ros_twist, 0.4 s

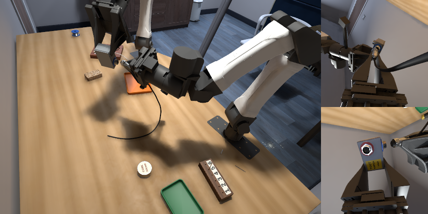R 371 -41 259, 71 52 -47, -59 81 0, 44. L 324 13 222, 35 -93 9, 85 28 -45, 13. Camera 558 449 542, -47 -53 -70, -80 59 8

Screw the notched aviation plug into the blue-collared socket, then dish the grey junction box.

right_twist: {linear: {x: 0.000, y: 0.000, z: 0.000}, angular: {x: 0.00, y: 0.00, z: 0.00}}
right_gripper: {position: 0.034}
left_twist: {linear: {x: 0.005, y: -0.006, z: 0.002}, angular: {x: 0.00, y: 0.00, z: 0.00}}
left_gripper: {position: 0.003}
